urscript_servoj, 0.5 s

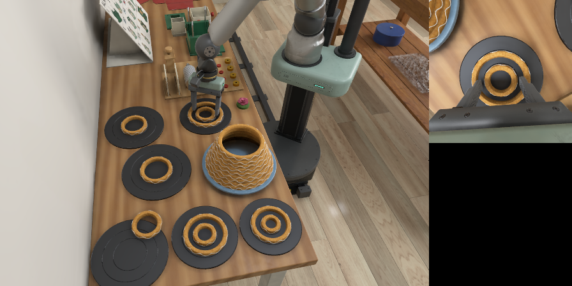R joints 3 31 -26 111 33 37 118, 515 -184 853, 17 4 -99, 19 -98 -1, 73. Torso joints 460. Camera 1236 255 1621, -58 -33 -75, -49 87 0
servoj([0.0457, 0.5497, -0.4589, 1.9374, 0.5844, 0.6421, 2.0636])
rq_move(86)
set_torso([0.460])

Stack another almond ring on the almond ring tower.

servoj([0.0610, 0.5713, -0.4412, 1.9415, 0.6054, 0.6161, 2.0423])
